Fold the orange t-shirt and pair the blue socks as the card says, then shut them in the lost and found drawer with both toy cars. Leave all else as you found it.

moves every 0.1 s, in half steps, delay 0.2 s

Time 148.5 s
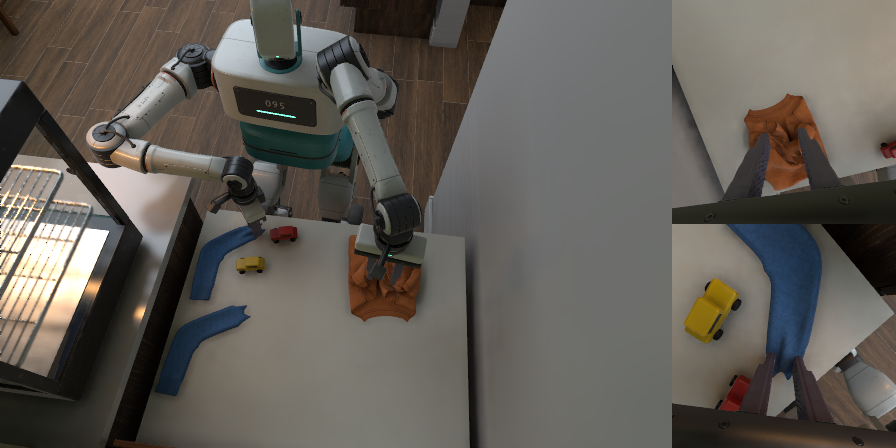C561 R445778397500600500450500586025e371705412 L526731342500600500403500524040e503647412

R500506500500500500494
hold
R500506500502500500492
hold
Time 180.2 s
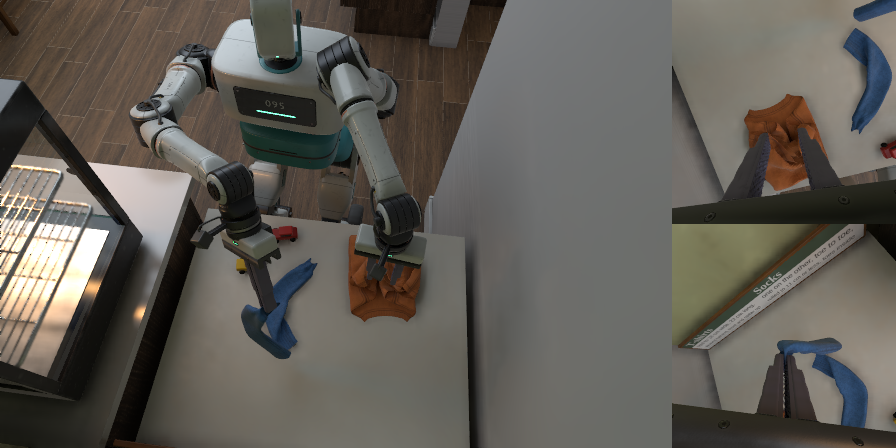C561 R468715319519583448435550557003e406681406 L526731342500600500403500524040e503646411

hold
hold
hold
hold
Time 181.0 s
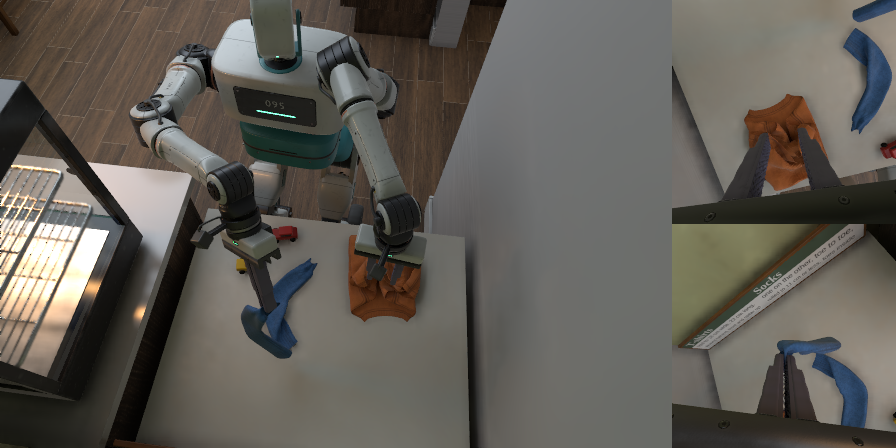C561 R468715319519583448435550557003e406681406 L526731342500600500403500524040e503646411

hold
hold
hold
hold
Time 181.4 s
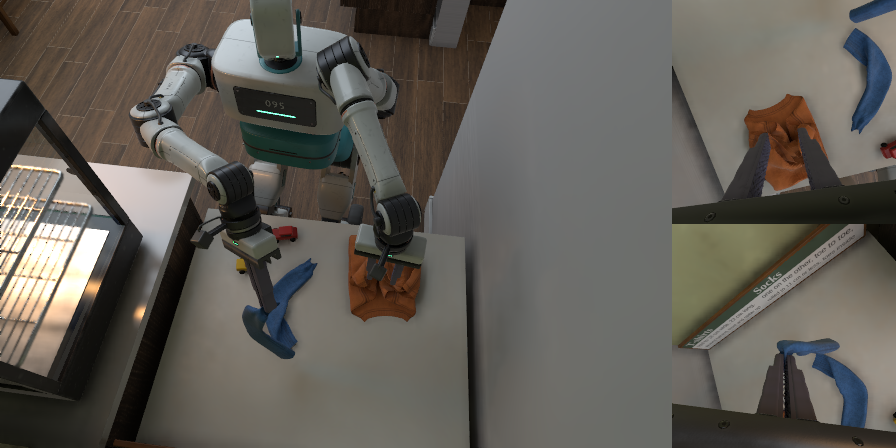C561 R468715319519583448435550557003e406681406 L526731342500600500403500524040e503646411

hold
hold
hold
hold
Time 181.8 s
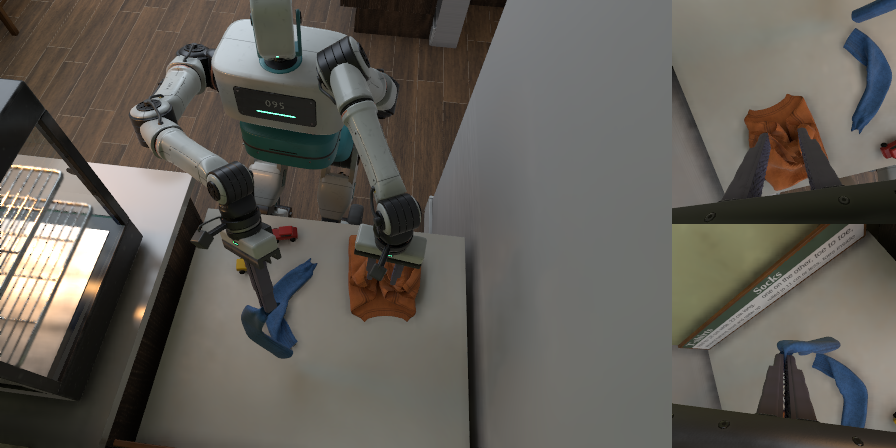C561 R468715319519583448435550557003e406681406 L526731342500600500403500524040e503646411

hold
hold
hold
hold
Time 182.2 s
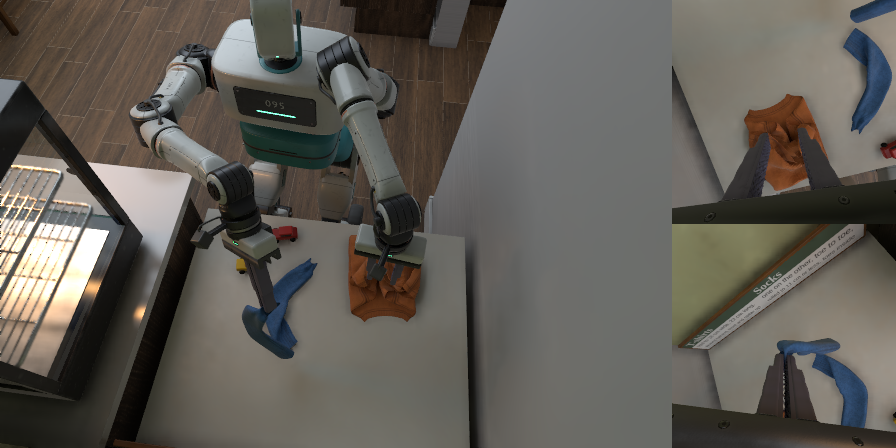C561 R468715319519583448435550557003e406681406 L526731342500600500403500524040e503646411

hold
hold
hold
hold
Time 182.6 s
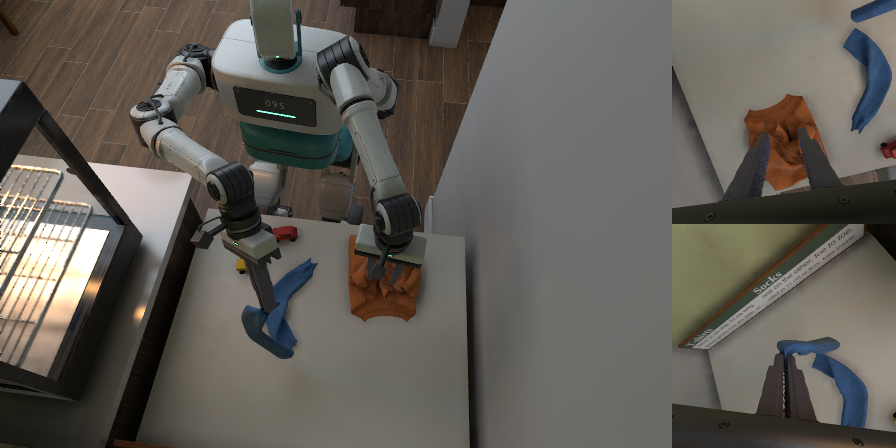C561 R468715319519583448435550557003e406681406 L526731342500600500403500524040e503646411

hold
hold
hold
hold
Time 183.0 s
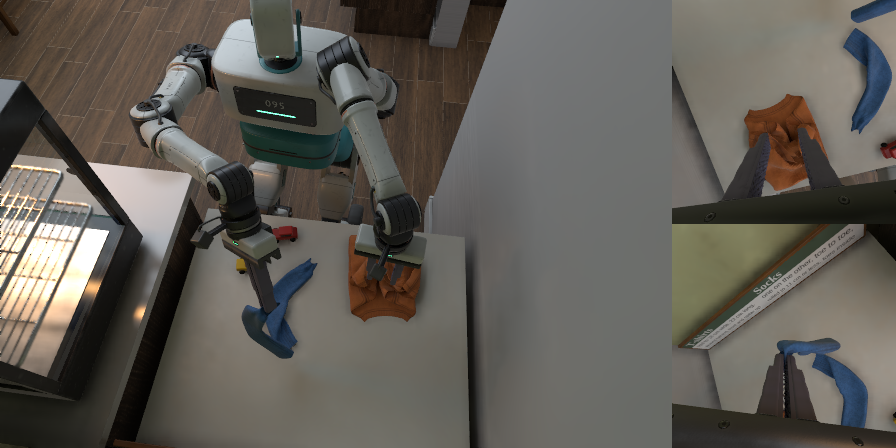C561 R468715319519583448435550557003e406681406 L526731342500600500403500524040e503646411

R499512506502498502500
R499524512504498502500
R500534518506498503500
R500542522510498503500
R500544526510496505500
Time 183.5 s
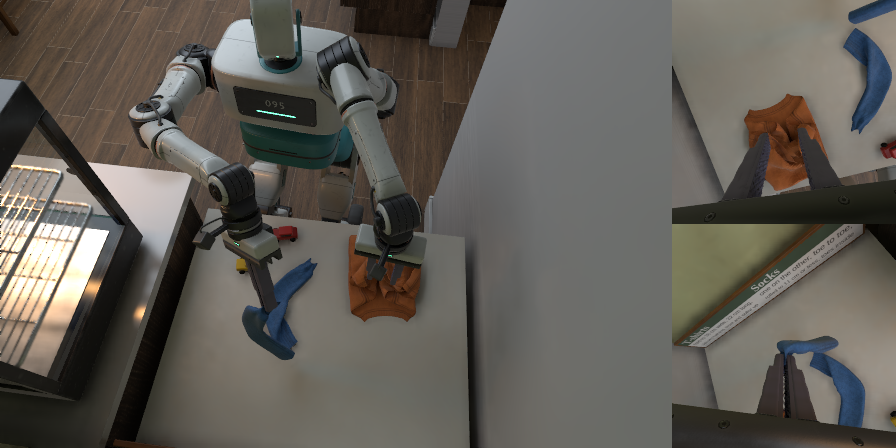C561 R468718321518584450434548558003e404682406 L526731342500600500403500524040e503646411

R501542528510496505500
R505542531512496505500
R507540531514496503500
R509536533514496503500
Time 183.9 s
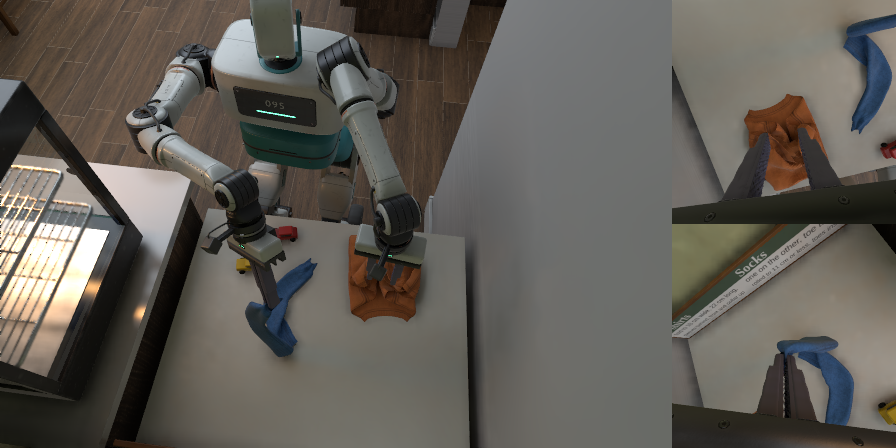C561 R468726326517588455432543559003e403685405 L526731342500600500403500524040e503646411

R511536535512496505500
R512536539512494505500
R512534539514494505500
R513532537514496505500
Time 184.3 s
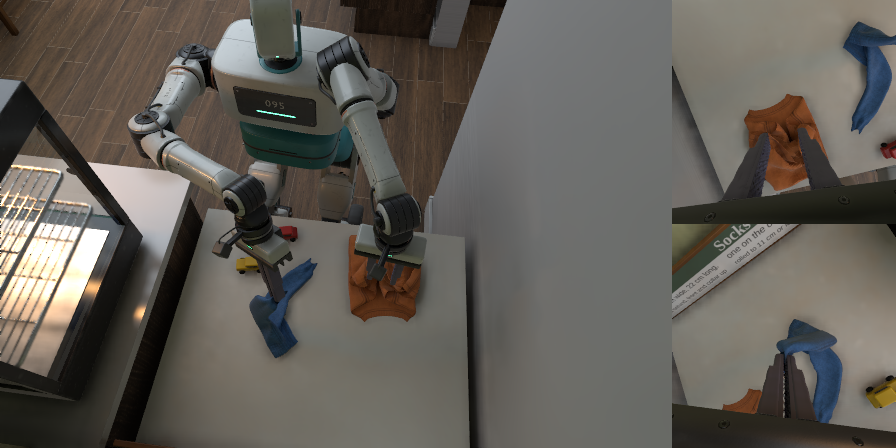C561 R470735333515592464429535561003e403687404 L526731342500600500403500524040e503646411

R513534537514496505500
R510534539512496503500
R511534537512496503500
R511534535512496503500
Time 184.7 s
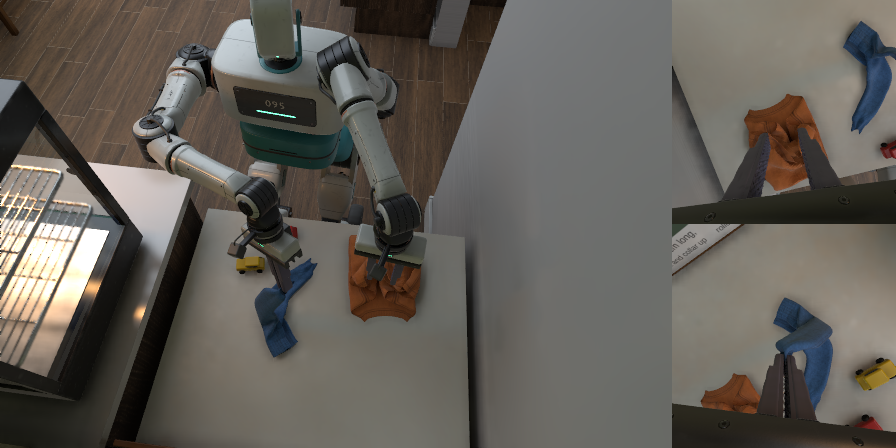C561 R473742341513596474425527561003e405690403 L526731342500600500403500524040e503646411

R513534535510496503500
R511534537510496503500
R511534537510496501500
R511536535510496501500
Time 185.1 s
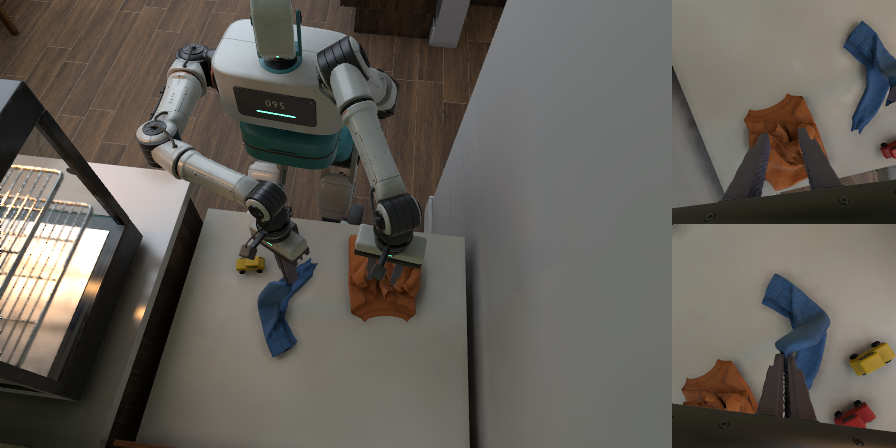C561 R475750349511598482423520561003e405693403 L526731342500600500403500524040e503646411

R511534533510496503500
R511534535510496503500
R511536535510498503500
R509536533508498503500
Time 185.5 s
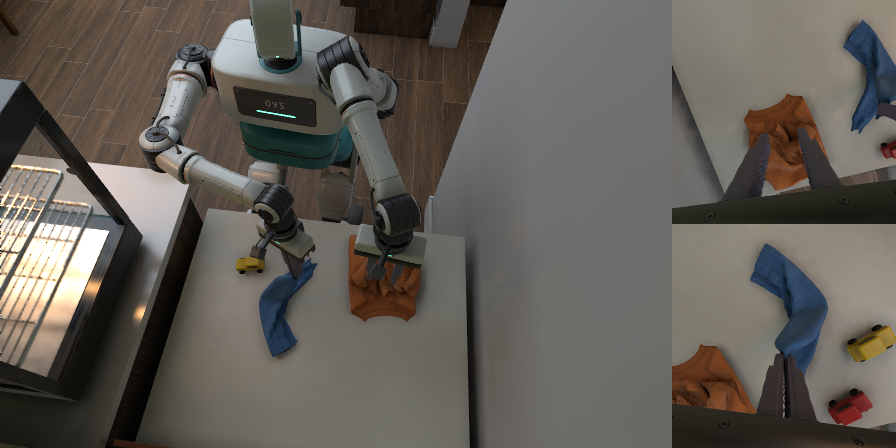C561 R478758358510599490421514559003e406698402 L526731342500600500403500524040e503646411

R509536533506498503500
R509536533506498503500
R509534531508498503500
R508528525506498503500
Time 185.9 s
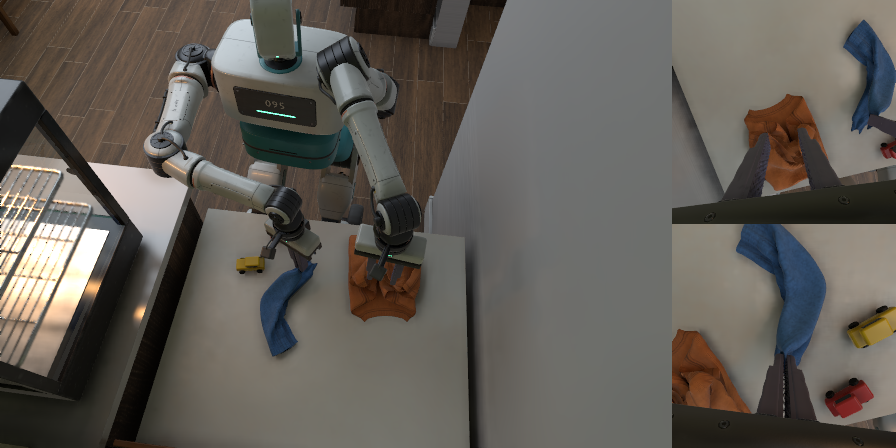C561 R480766365508600495420510559003e407701402 L526731342500600500403500524040e503646411

R505520516504498502500
hold
R502502502
R500500500
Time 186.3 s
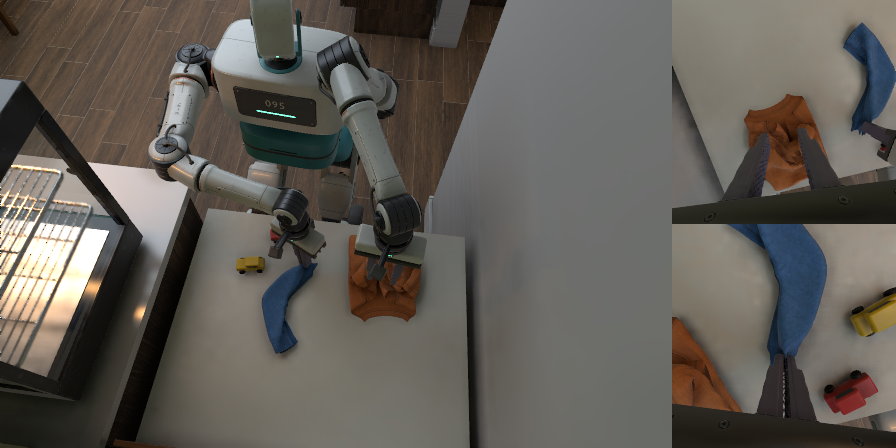C561 R481772370507600499419506558003e408704402 L526731342500600500403500524040e503646411

hold
hold
hold
R502504500
R504506500
